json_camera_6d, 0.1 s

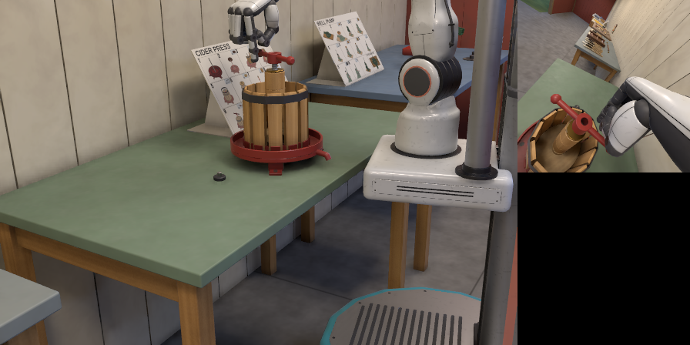R -11 -310 1602, -4 97 23, -75 12 -65, 0, tips 30 63 114, 24 68 177, 9 62 106, -14 57 94, -32 55 85. Base. Camera 1302, -3 -94 -34
{"arm": {"position": [-0.011, -0.310, 1.602], "rotation": [0.664, 0.195, -0.722, -0.747, 0.124, -0.653], "gripper": 0.000, "thumb": [0.030, 0.063, 0.114], "index": [0.024, 0.068, 0.177], "middle": [0.009, 0.062, 0.106], "ring": [-0.014, 0.057, 0.094], "little": [-0.032, 0.055, 0.085]}, "base": [0.000, 0.000, 0.000]}

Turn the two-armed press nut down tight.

{"arm": {"position": [-0.010, -0.312, 1.605], "rotation": [0.663, 0.197, -0.722, -0.747, 0.124, -0.653], "gripper": 0.000, "thumb": [0.030, 0.063, 0.114], "index": [0.024, 0.068, 0.177], "middle": [0.009, 0.062, 0.106], "ring": [-0.014, 0.057, 0.094], "little": [-0.032, 0.055, 0.085]}, "base": [0.000, 0.000, 0.000]}
